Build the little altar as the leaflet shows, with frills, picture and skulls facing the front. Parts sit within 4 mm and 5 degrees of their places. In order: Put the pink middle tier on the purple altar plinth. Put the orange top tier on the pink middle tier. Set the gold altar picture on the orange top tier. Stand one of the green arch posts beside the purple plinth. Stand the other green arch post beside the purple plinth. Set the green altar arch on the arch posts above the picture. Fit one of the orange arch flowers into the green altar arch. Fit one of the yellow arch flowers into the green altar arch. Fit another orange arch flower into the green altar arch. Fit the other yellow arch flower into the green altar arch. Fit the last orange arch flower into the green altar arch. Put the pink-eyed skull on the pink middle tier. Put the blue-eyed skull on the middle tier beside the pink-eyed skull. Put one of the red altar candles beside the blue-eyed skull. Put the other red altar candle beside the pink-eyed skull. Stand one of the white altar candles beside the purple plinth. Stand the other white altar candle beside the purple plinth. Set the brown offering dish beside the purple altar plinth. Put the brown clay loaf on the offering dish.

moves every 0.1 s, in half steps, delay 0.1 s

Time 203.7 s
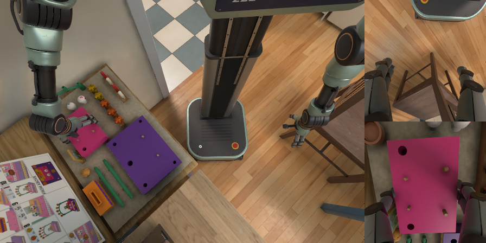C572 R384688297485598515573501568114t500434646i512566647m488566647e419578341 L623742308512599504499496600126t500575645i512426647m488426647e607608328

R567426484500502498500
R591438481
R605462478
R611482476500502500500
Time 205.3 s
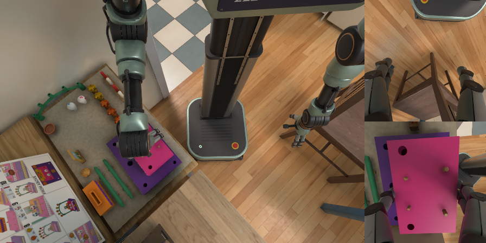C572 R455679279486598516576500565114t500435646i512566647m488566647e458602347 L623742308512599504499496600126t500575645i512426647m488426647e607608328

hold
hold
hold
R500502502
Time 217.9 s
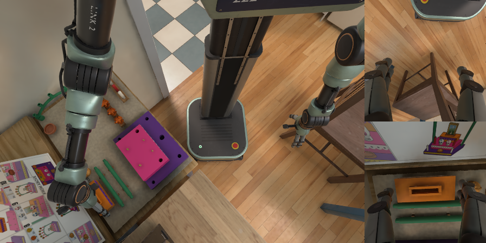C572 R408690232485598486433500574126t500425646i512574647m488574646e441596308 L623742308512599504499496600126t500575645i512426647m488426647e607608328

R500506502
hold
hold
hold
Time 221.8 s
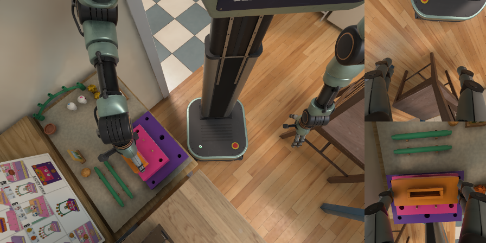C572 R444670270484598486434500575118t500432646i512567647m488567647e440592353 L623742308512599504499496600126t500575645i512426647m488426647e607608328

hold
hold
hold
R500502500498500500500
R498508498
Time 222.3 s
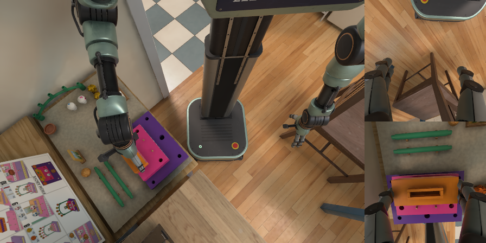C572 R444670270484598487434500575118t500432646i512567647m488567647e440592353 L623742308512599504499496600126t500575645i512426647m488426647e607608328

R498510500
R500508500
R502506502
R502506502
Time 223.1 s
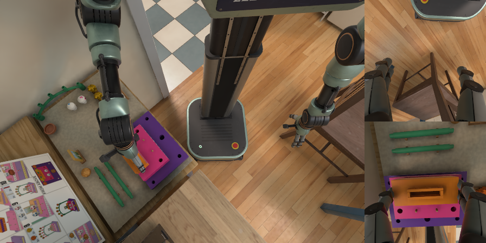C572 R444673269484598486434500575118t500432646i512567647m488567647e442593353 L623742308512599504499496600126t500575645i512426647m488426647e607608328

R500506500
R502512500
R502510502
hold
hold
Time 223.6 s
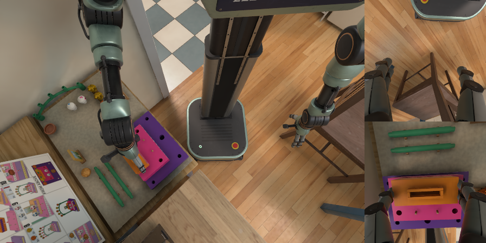C572 R444675269484598486434500575118t500432646i512567647m488567647e443594353 L623742308512599504499496600126t500575645i512426647m488426647e607608328

hold
Rt500513503i500490503m500489503
Rt500501500i500500501m500500501
Rt500499500i500502500m500502500
Rt500497500i500502500m500502500
Rt500496500i500502500m500503500
Rt500496500i500503500m500504500
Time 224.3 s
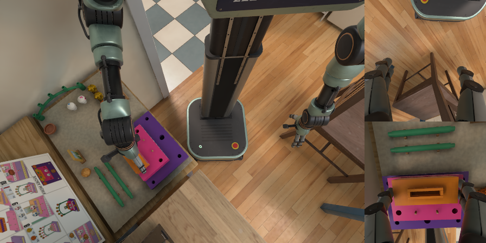C572 R444675269484598486434500575125t500429646i512571647m488571646e443594353 L623742308512599504499496600126t500575645i512426647m488426647e607608328

R500500500t500497500
hold
R502490502i500501500
R504470504
R504458504
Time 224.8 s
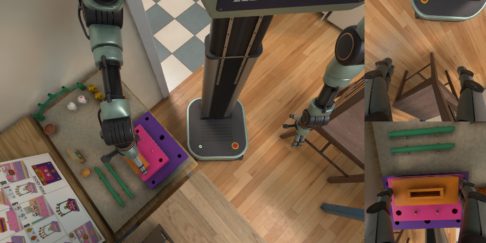C572 R444674269484598486434501575126t500425645i512574647m488574646e443594353 L623742308512599504499496600126t500575645i512426647m488426647e607608328

R502458504
R502468504
hold
hold
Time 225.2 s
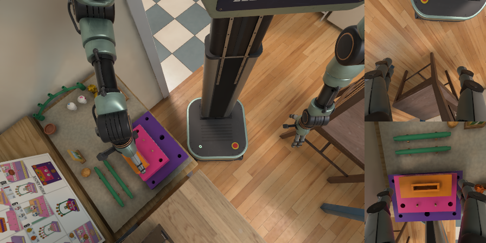C572 R444667270484598486434501575126t500425646i512574647m488574646e438590354 L623742308512599504499496600126t500575645i512426647m488426647e607608328

hold
hold
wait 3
R474490499502484502500t500508500i500491500m500491500
R448480501504466502500t500512500i500488500m500488500
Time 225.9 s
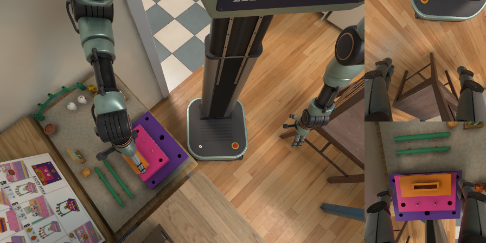C572 R444666270484598486434500575126t500425646i512574647m488574646e438590354 L623742308512599504499496600126t500575645i512426647m488426647e607608328

R424480502508452500500t500511500i500489500m500488500
R416488502510444499500t500509499i500490499m500489499
R412496501510440499500t500507500i500490500m500489500
R416504502510442499500t500506500i500490500m500488500
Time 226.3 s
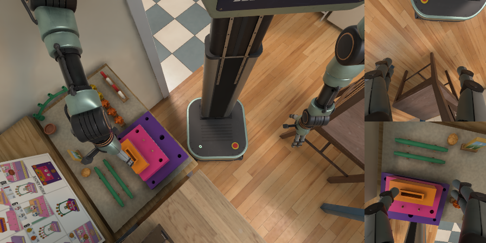C572 R431663270488598486415497552105t500438646i512560647m488560647e418574348 L623742308512599504499496600126t500575645i512426647m488426647e607608328

R422508502508444500500t500506500i500489500m500487500
R424508502508442500500t500507500i500489500m500488500
R424506502508442500500t500508500i500489500m500488500
R426506502508444500500t500508500i500489500m500488500
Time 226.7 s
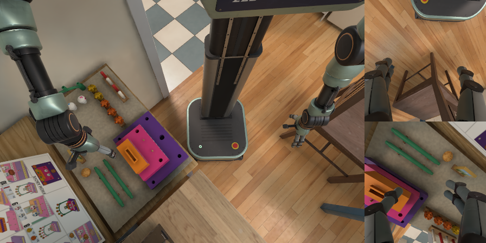C572 R414665271494599489401495514083t500446646i512547647m488545646e408560340 L623742308512599504499496600126t500575645i512426647m488426647e607608328

R432506502508450500500t500508500i500488500m500488500
R434508501508450500500t500509500i500488500m500488500
R436508501508450502500t500509500i500488500m500488500
R432508502508448502500t500510500i500487500m500488500
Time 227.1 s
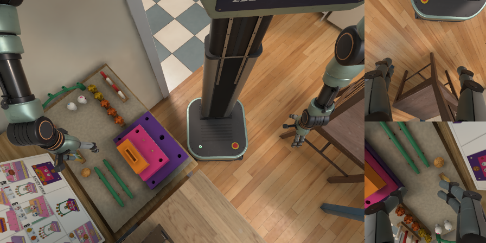C572 R400667271498600493403497477060t500456646i512534647m488531647e407558337 L623742308512599504499496600126t500575645i512426647m488426647e607608328

R430506502506448502500t500512500i500488500m500495500
R432508502506450502500t500512500i500494500m500495500
R444518501506460502500t500513500i500496500
R462528502504472500500t500503499i500497499
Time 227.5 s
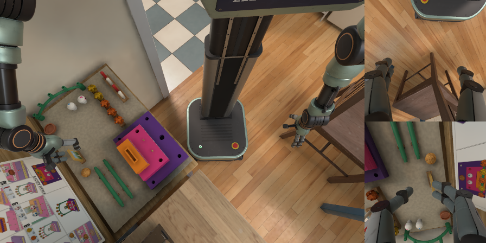C572 R385669271499600498417498444035t500469646i512521647m488522647e409565334 L623742308512599504499496600126t500575645i512426647m488426647e608608328

R482522503502484500500t500509497i500491497m500492498
Rt500503500i500499500m500499500
Rt500509498i500495498m500495498
R502496502500500502500t500500501i500504501m500503501
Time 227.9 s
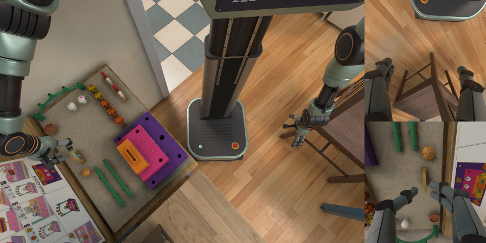C572 R380673272500600500425500433020t500478644i512515645m488516646e413572330 L623742308512599504499496600126t500575645i512426647m488426647e607608328

Rt500501501
R502498500
hold
R502500500
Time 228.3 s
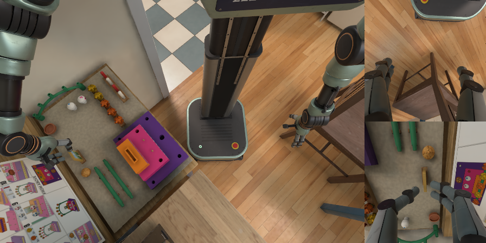C572 R380673272500600500426500433021t500480645i512518646m488518647e413572330 L623742308512599504499496600126t500575645i512426647m488426647e607608328

R502514502
R504532502
R504542502
R502540500
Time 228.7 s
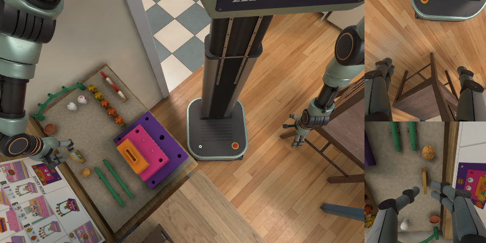C572 R380677272500600500425500433021t500480646i512519646m488519647e415575329 L623742308512599504499496600126t500575645i512426647m488426647e607608328

R502532500
R502524502
R502510502500498500500
hold
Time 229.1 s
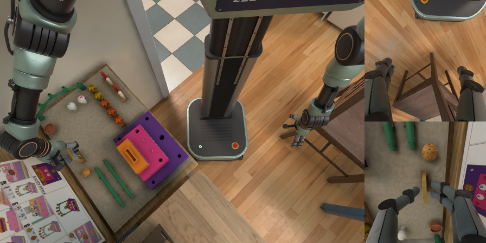C572 R380684271500600500425500433021t500480646i512519646m488519647e419581325 L623742308512599504499496600126t500575645i512426647m488426647e607608328

R502498502
hold
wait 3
R502496502
hold
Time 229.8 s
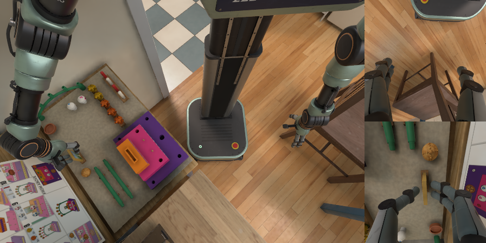C572 R380685271500600500426500433021t500480646i512519646m488519647e420581324 L623742308512599504499496600126t500575645i512426647m488426647e607608328

hold
R502498502
hold
Rt500505500i500496500m500495500
hold
Rt500505500i500495500m500495500
Rt500505500i500495500m500495500
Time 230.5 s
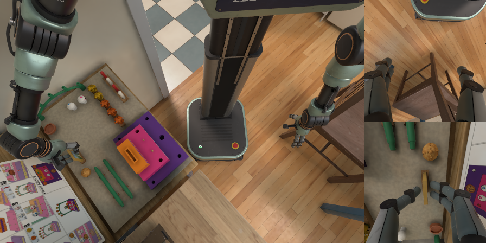C572 R380685272500600500426500433016t500483646i512517646m488516647e420581325 L623742308512599504499496600126t500575645i512426647m488426647e607608328

Rt500505500i500495500m500495500
Rt500505500i500495500m500495500
Rt500505500i500495500m500494500
Rt500502499i500499500m500498499
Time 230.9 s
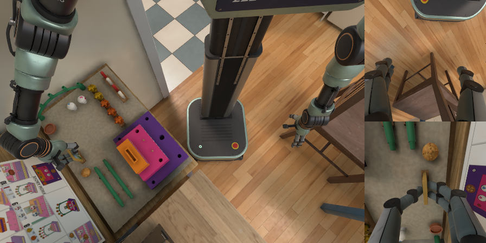C572 R380685272500600500426500433005t500489646i512511647m488511647e420581325 L623742308512599504499496600126t500575645i512426647m488426647e607608328

Rt500510495i500494497m500492496
Rt500518490i500487494m500486493
Rt500523487i500483491m500482491
hold
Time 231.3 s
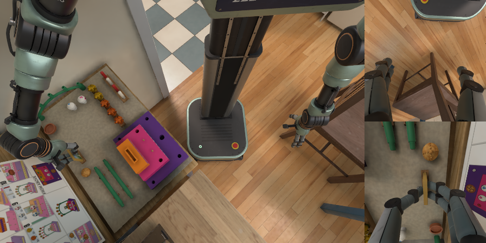C572 R380685272500600500426500433002t500490645i512510646m488510647e420581325 L623742308512599504499496600126t500575645i512426647m488426647e607608328

R502490502i500483492
R502476502
R510460501
R526446501
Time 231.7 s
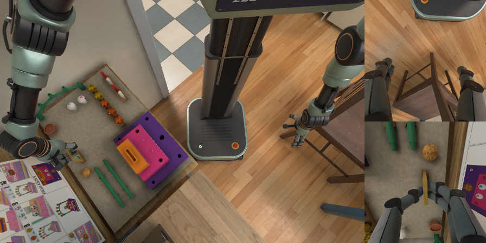C572 R380682272500600500426500433002t500491645i512510646m488510646e419580326 L623742308512599504499496600126t500575645i512426647m488426647e607608328

R554444501
R584446500500502500500
R604452501
R614452500
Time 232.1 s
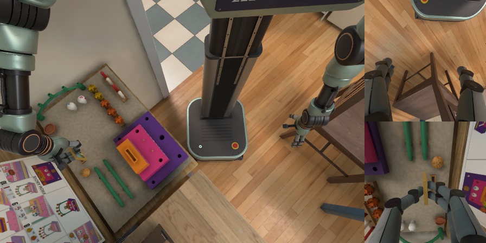C572 R393671271499600500426499433002t500491645i512510646m488510646e412570334 L623742308512599504499496600126t500575645i512426647m488426647e607608328

R614452498
R612452498
R610452498
R608454498500502498500
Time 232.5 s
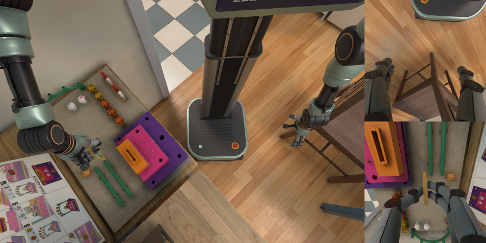C572 R416662270499600500425499433002t500491645i512510646m488510646e408561337 L623742308512599504499496600126t500575645i512426647m488426647e607608328

R608452498
R610452498
R596468499
R566498499
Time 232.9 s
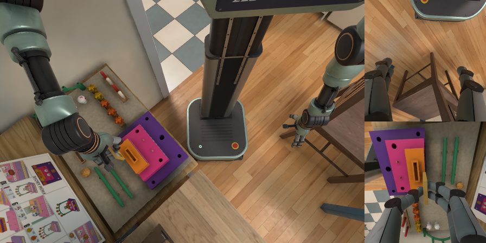C572 R438653269500600499425499434002t500491645i512510646m488510646e410565339 L623742308512599504499496600126t500575645i512426647m488426647e607608328

R536514500
R516512501
hold
hold
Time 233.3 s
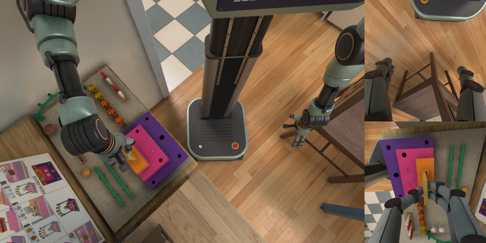C572 R444654269500600500425500434002t500491645i512510646m488510646e420579343 L623742308512599504499496600126t500575645i512426647m488426647e607608328

hold
hold
R502500500502500508500
R502502498507500516500
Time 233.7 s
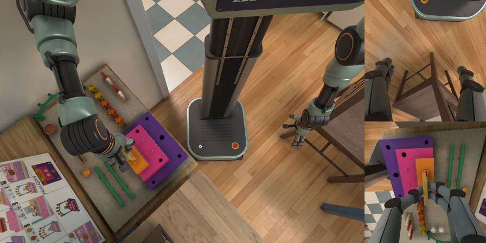C572 R444655269500600500425500434002t500491645i512510646m488510646e420579343 L623742308512599504499496600126t500575645i512426647m488426647e607608328

R504504496509500516500
R504504496509500510500
R504506498506500506500
R502506500
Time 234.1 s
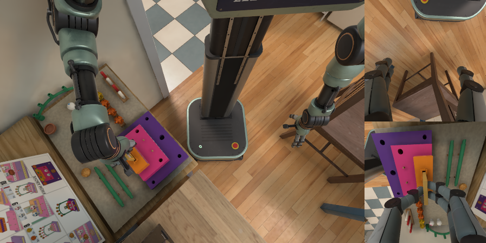C572 R444656268491599506425497434002t500491645i512510646m488510646e430588342 L623742308512599504499496600126t500575645i512426647m488426647e607608328

R502504500498500500500
R504502500496500498500
R500502502494500494500
R498502506492500492500
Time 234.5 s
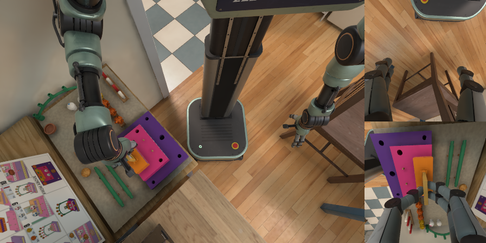C572 R445657268491600505425497434002t500491645i512510646m488510646e432590342 L623742308512599504499496600126t500575645i512426647m488426647e607608328

R494502506489500491500
R496502508492500492500
hold
R500498502498500498500
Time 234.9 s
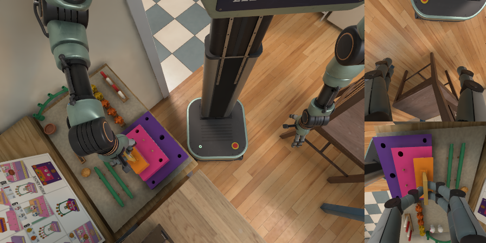C572 R444658269497600499425497434002t500491645i512510646m488510646e425584344 L623742308512599504499496600126t500575645i512426647m488426647e607608328

hold
hold
R500504502
R500508504
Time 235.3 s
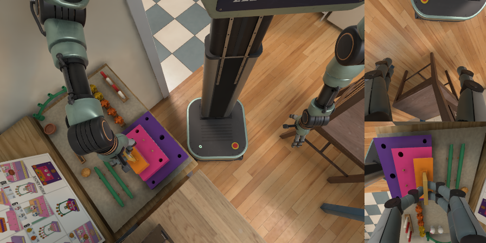C572 R444658269497600498425497434002t500491645i512510646m488510646e424582344 L623742308512599504499496600126t500575645i512426647m488426647e607608328

hold
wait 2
Rt500511495i500491496m500490496
Rt500501500i500499500m500499500
Rt500499500i500501500m500501500
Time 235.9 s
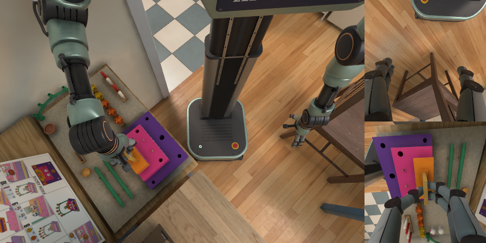C572 R444659269497600498425497434002t500490645i512510646m488510646e425583345 L623742308512599504499496600126t500575645i512426647m488426647e607608328

Rt500498500i500503500m500503500
Rt500497499i500504499m500504499
Rt500492500i500508500m500508500
Rt500489500i500509500m500510500
